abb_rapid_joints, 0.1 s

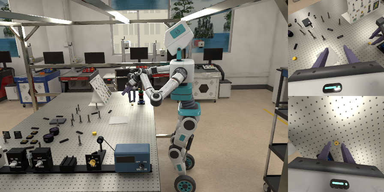R joints 79 16 -87 68 -100 86 -19, 548 -83 58, 0 0 -100, 94 -33 0, 44. L joints 46 49 -31 127 -129 91 37, 524 217 233, 65 -17 -74, -25 -97 0, 65. Torso joints 374. Base. Camera -1 1916 741, 20 -94 -29, -98 -20 -2
T_ROB_R: MoveAbsJ [79.0,15.9,-87.0,68.0,-99.9,86.1,-18.7], vmax, fine, tool0;
T_ROB_R: g_MoveTo 44.3;
T_ROB_L: MoveAbsJ [45.8,49.3,-31.1,126.9,-129.4,90.6,36.8], vmax, fine, tool0;
T_ROB_L: g_MoveTo 64.7;
Set_torso [373.5];
Set_base [0.0,0.0,0.0];

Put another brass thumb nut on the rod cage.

T_ROB_R: MoveAbsJ [78.5,15.9,-87.2,67.7,-100.2,85.4,-18.9], vmax, fine, tool0;
